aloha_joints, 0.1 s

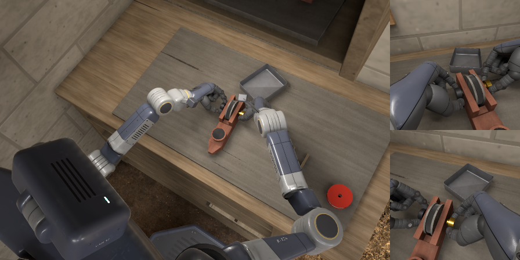R joints 26 65 -84 73 68 -47 54, 581 17 60, -21 55 -81, 98 9 -19, 9, tips 16 30 124, 15 64 125, 7 43 66, -10 40 58, -21 40 53. L joints 44 26 -57 93 34 -53 31, 572 99 62, 17 -56 -81, -99 -10 -13, 12, tips 15 -27 124, 15 -64 126, 7 -44 65, -10 -41 58, -21 -40 52. Torso joints 575. Base. Camera 96 -312 1165, 28 35 -89, 56 -82 -14
[0.765, 0.462, -1.002, 1.630, 0.586, -0.917, 0.546, 0.13, 0.015, -0.027, 0.124, 0.015, -0.064, 0.126, 0.007, -0.044, 0.065, -0.010, -0.041, 0.058, -0.021, -0.040, 0.052, 0.459, 1.130, -1.474, 1.269, 1.185, -0.818, 0.936, 0.09, 0.016, 0.030, 0.124, 0.015, 0.064, 0.125, 0.007, 0.043, 0.066, -0.010, 0.040, 0.058, -0.021, 0.040, 0.053, 0.575, 0.000, 0.000, 0.000]

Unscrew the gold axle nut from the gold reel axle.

[0.635, 0.666, -0.924, 1.483, 0.759, -1.176, 0.696, 0.00, 0.016, -0.041, 0.121, 0.017, -0.050, 0.121, 0.007, -0.043, 0.064, -0.010, -0.041, 0.057, -0.021, -0.041, 0.051, 0.580, 0.998, -1.535, 1.442, 0.768, -0.614, 1.073, 0.00, 0.016, 0.043, 0.120, 0.017, 0.051, 0.121, 0.007, 0.043, 0.064, -0.010, 0.041, 0.057, -0.021, 0.041, 0.052, 0.575, 0.000, 0.000, 0.000]
